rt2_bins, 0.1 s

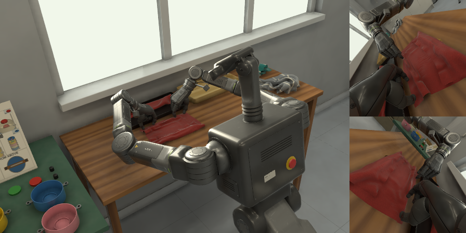R 641 -78 18, 10 6 -99, -3 100 5, 26, tips 15 18 125, 15 75 126, 6 44 74, -10 40 66, -21 39 59. L 656 99 17, 10 -6 -99, 5 100 -6, 26, tips 15 -19 125, 15 -75 125, 6 -44 74, -10 -40 66, -21 -39 59. Base. Camera -550 696 937, 71 -44 -55, -56 -82 -6

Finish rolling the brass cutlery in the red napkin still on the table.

0 128 128 128 124 128 130 185 128 128 128 128 128 128 128 128 128 128 128 128 128 128 128 128 128 128 130 129 126 185 128 128 128 128 128 128 128 128 128 128 128 128 128 128 128 128 128 128
